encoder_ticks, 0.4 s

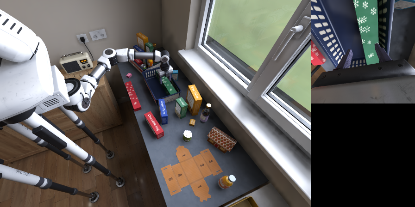R joints -46 96 99 76 81 82 67, 847 87 129, 1 -1 -100, 99 -11 1, 67. Torso joints 638. Base. Camera 394 -641 921, 27 56 -78, 87 -50 -6
1528,3145,3178,2911,2972,2980,2813,67,638,0,0,2048

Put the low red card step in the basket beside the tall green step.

1350,3174,3169,3121,2973,2964,2794,83,638,0,0,2048
